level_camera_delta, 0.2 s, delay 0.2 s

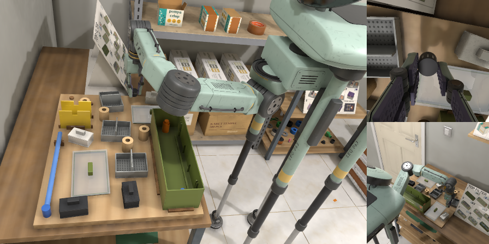R -80 683 986, -1 100 0, 94 1 35, 25. Base. Camera 779, 10 63 77, 99 -16 0

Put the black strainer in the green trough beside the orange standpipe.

R561452436500500499475 B500500500
